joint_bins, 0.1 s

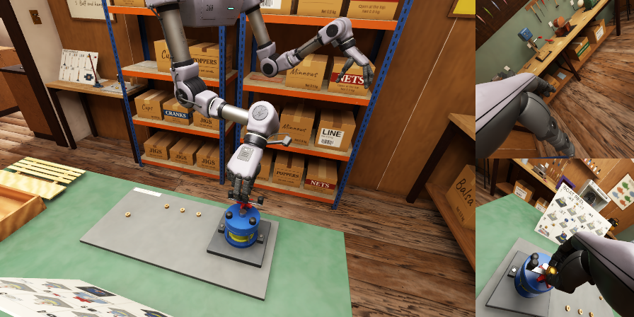R joints 5 -4 84 -46 -85 87, 437 -355 167, 1 -8 -100, 10 -99 8, 12, tips 14 33 124, 22 60 125, 5 59 124, -12 41 57, -28 40 51. L joints 16 13 113 12 -92 5, 531 326 354, 0 0 -100, -100 0 0, 96, tips 15 12 123, 26 -105 124, 5 -106 125, -16 -106 122, -40 -102 103. Torso joints 668. Base. Camera 679 -793 612, -45 71 -55, 83 55 4

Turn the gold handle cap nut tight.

141 129 112 135 108 158 0 129 125 129 128 130 129 128 128 128 128 128 128 128 128 128 128 128 128 128 128 128 255 128 128 128 128 128 128 128 128 128 128 128 128 128 128 128 128 128 128 128
